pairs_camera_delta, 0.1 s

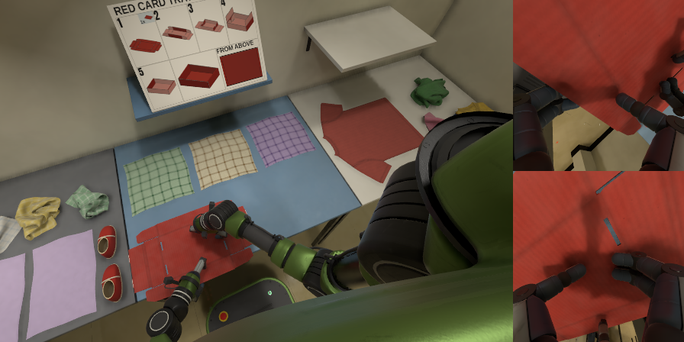R -174 243 943, -1 50 86, 100 7 -2, 32, tips 0 -25 129, 12 25 131, -12 25 131. L -193 371 874, 14 9 99, 29 -96 5, 44, tips 0 31 129, 12 -30 130, -12 -30 131. Base. Camera 939, 0 -51 -86

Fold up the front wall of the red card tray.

R: position x=+2 y=+4 z=+6 rotation rx=-0.2 ry=+0.7 rz=-0.3 grip=+11 thumb thumb_x=+0 thumb_y=-9 thumb_z=+5 index index_x=+0 index_y=+2 index_z=+1 middle middle_x=+0 middle_y=+1 middle_z=+1 | L: position x=+0 y=-3 z=-5 rotation rx=-0.1 ry=+0.1 rz=+0.0 grip=+1 thumb thumb_x=+0 thumb_y=+0 thumb_z=+0 index index_x=+0 index_y=-1 index_z=+0 middle middle_x=+0 middle_y=-1 middle_z=+0 | base forward=+0 left=+0 turn_left=+0.0
